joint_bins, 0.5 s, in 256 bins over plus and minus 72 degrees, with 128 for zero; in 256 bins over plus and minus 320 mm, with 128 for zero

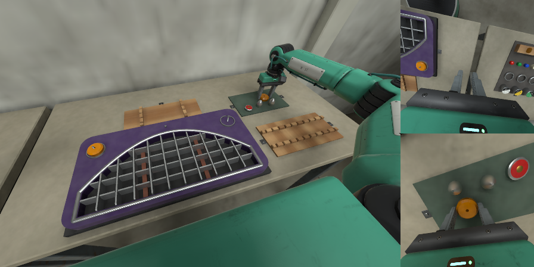R joints 84 61 -85 72 -92 88 -162, 650 -535 872, 0 1 -100, 12 99 1, 51. L joints 149 83 -121 113 -73 113 32, 413 482 1107, 0 0 -100, -1 100 0, 22. Torso joints 556. Base. Head -17 50. Camera 128 -22 1343, 61 -19 -77, -29 -96 0

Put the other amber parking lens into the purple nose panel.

131 128 129 128 128 132 128 97 128 128 128 128 128 128 128 52 128 128 128 128 128 128
